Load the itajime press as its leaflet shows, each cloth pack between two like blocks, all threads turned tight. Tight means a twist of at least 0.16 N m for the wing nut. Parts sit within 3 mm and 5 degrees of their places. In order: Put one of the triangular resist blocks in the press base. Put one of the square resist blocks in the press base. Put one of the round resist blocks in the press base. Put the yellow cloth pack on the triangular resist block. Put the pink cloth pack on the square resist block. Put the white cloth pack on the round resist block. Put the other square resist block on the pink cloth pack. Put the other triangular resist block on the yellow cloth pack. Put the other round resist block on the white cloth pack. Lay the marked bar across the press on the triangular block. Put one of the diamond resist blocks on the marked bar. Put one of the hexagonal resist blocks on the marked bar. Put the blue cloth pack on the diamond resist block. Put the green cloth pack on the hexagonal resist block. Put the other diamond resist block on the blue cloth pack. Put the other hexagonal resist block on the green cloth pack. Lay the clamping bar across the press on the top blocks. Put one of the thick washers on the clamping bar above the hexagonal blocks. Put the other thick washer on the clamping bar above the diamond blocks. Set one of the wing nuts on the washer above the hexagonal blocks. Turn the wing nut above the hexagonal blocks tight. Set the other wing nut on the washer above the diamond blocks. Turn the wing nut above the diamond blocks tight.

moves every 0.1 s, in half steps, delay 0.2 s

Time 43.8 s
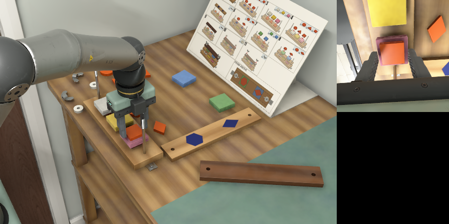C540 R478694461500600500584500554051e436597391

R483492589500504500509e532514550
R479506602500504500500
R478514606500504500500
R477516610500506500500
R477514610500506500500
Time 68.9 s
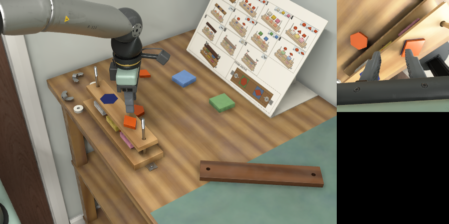C540 R476685476500600500504500400041e422589413

R504544561500430500500
R501554552500456500500
R501558535502482499500
R501550519502494499500
R500538508
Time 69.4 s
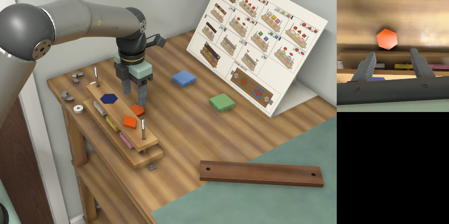C540 R477696493500600499566500424059e439600421

R499522502
hold
R500498500500500500500
hold
R500502500
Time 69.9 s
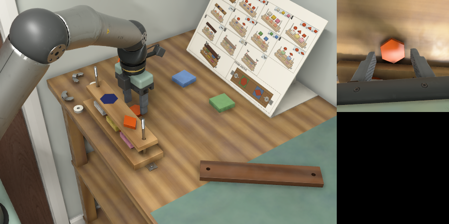C540 R477704496500600500568500426059e443603424

R500512500
R500522500
R500522500
R500518500
R500510500
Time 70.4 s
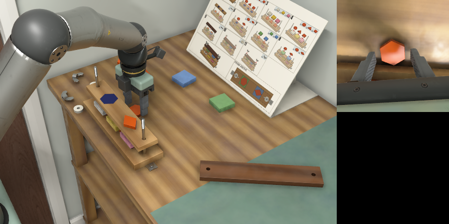C540 R477707496500600500568500426059e444604424

R500504500
hold
R500500500500500500460
R500500500500500500460
R500500500500500500460
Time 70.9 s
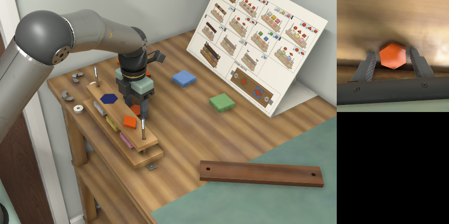C540 R477709496500600500568500426059e444605425

R500500500500500500490
R500492500500500500490
R500480500500500500490
R505458503500496500500e495492488
R514436508500488500500
R514428510500484500500
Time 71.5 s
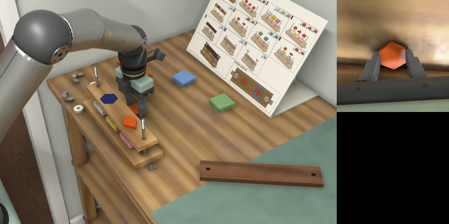C540 R477707496500600500568500426042e444604425

R500432506500482500500
R477442492500478500500
R444452477500474500500
R424466467498472499500
R420484464498476501500e445464467
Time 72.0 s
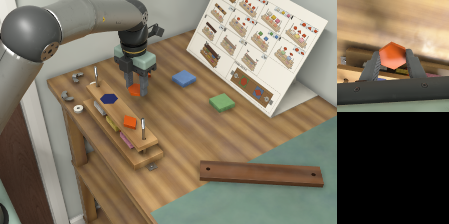C540 R477690497500600500578500438042e439600421

R439506471499484502500
R465526482499490502500
R483532493
R494526498
R498514499
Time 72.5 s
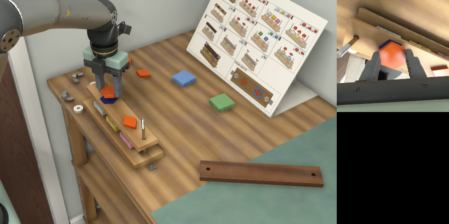C540 R460687489500600500589500454042e427592414

R500506500
hold
hold
R502500501500500500511
hold
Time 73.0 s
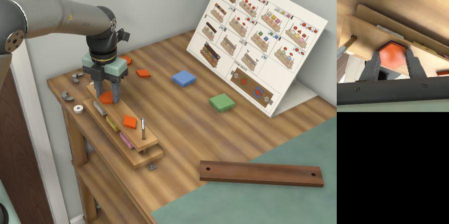C540 R459691489500600500589500454042e428592415

hold
hold
R500492500
R500478500
R508466508
R523462521502504499500
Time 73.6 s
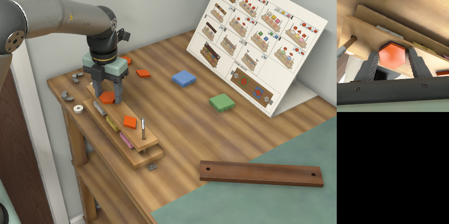C540 R460691489500600500589500454053e428592414

R547474540504508499500
R569494560505512497500
R586514575505516495519e574552549
R590522580508518494500e572562554
R596528582510520494500e562564562
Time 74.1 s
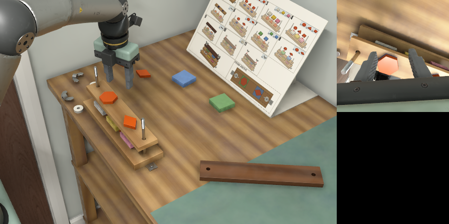C540 R470684498501600502586500449053e433596418

R596528583510522492500e552566568
R596528583508522492500e547572573
R594530581508520492500e540580577
R588536575506518491500e532586575
R574546563506514493500e525584569
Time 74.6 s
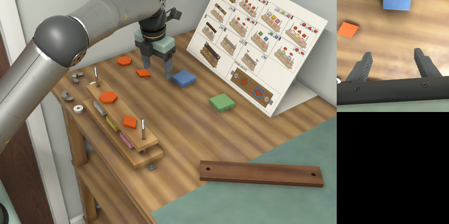C540 R495690520507599508575500434072e450614436

R552548545505510495500
R527540524
R510526509
R504512501501502498500
hold
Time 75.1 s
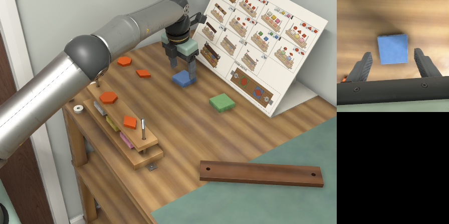C540 R512702534512599511567500426072e457634452

hold
hold
R500512500
R502524501
R502526501
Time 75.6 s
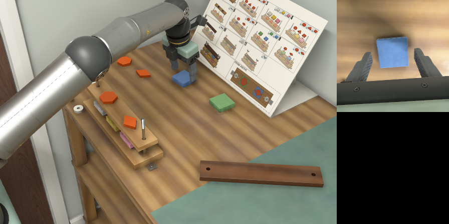C540 R512703534513598511566500425072e457634452

R499518502
R500510500
R500504500500500500460
R500500500500500500460
R500500500500500500460
